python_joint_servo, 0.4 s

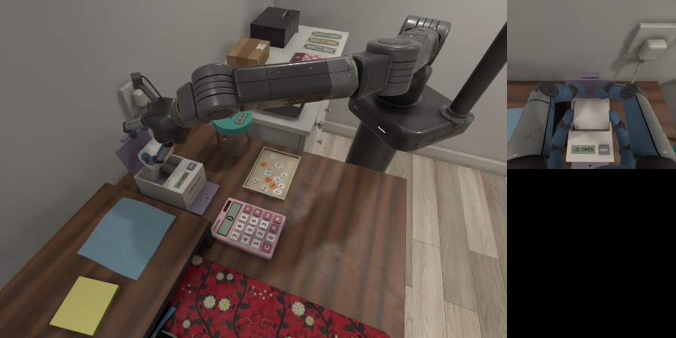R joints 144 -79 98 43 -140 -54 4, 807 9 934, 55 -55 -62, -81 -19 -55, 57, tips 0 -26 145, 20 0 143, 4 47 146, -47 -4 146. Camera 763 524 1338, -26 -61 -75, -92 39 0
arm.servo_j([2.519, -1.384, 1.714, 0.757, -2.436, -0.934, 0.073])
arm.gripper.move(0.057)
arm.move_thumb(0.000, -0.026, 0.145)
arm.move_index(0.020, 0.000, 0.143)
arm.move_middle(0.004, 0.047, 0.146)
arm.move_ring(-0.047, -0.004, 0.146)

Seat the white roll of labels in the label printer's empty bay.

arm.servo_j([2.517, -1.407, 1.722, 0.772, -2.421, -0.898, 0.077])
arm.gripper.move(0.042)
arm.move_middle(0.000, 0.040, 0.146)
arm.move_ring(-0.040, 0.000, 0.146)
